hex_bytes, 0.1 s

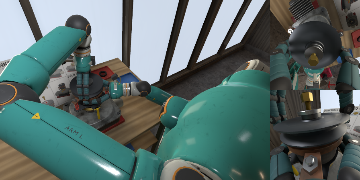R -164 492 456, -99 7 -9, -8 8 99, 105, tips 0 -62 146, 12 58 146, -12 60 146. L -168 447 456, -5 100 -2, -8 2 100, 124, tips 0 72 145, 12 -69 147, -12 -69 146. Base. Camera 708, 5 71 70, 100 -7 0

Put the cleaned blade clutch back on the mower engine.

7DF80580180080080049E8008008008008008008008008007FC7F5822800800800230800800800800800800800800800800800800
